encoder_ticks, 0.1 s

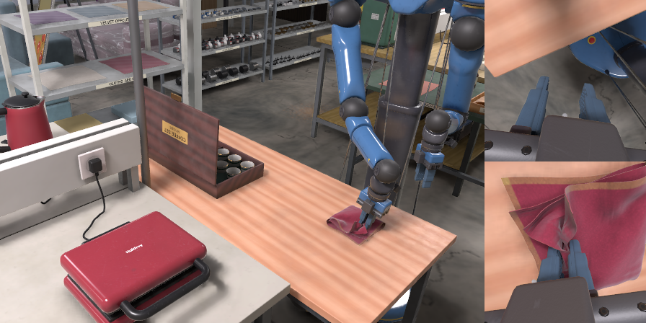R joints -44 30 54 -6 -92 55, 452 110 24, -3 -17 -99, -18 -97 17, 12. L joints 0 -30 141 0 -111 -45, 241 218 133, 0 0 -100, -71 -71 0, 39. Torso joints 765. Base. Camera 1724 462 927, -73 -49 -48, -57 82 3
1550,2387,2667,1983,999,2671,12,2052,1706,3653,2045,785,1531,39,765,0,0,2048

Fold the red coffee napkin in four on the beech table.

1550,2386,2669,1984,1000,2670,29,2052,1707,3653,2045,785,1529,39,765,0,0,2048
